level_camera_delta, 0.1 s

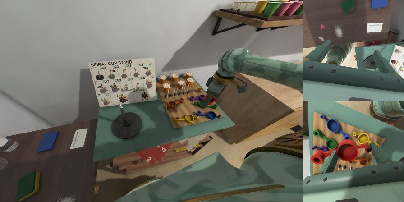R 296 385 352, 0 100 0, -69 0 -72, 83. L -472 230 72, 0 100 0, 11 0 99, 110. Base. Camera 577, 0 75 67, 100 0 0

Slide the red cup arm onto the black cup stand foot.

R474500499500486500494 L500500500500500500500 B500500500
